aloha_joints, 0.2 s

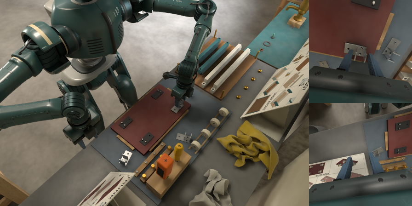R joints 96 78 -91 129 -86 93 -129, 336 -304 199, 0 0 -100, -2 100 0, 44. L joints 84 38 -103 107 81 -75 72, 420 134 65, 0 -1 -100, -3 100 -1, 40. Torso joints 405. Base. Camera 754 -457 963, -37 45 -81, 75 66 2
[1.469, 0.659, -1.792, 1.860, 1.416, -1.315, 1.254, 0.36, 1.683, 1.356, -1.590, 2.260, -1.496, 1.624, -2.255, 0.40, 0.405, 0.000, 0.000, 0.000]

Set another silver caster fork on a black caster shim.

[1.473, 0.660, -1.790, 1.863, 1.420, -1.319, 1.254, 0.39, 1.683, 1.356, -1.590, 2.260, -1.496, 1.624, -2.255, 0.40, 0.405, 0.000, 0.000, 0.000]
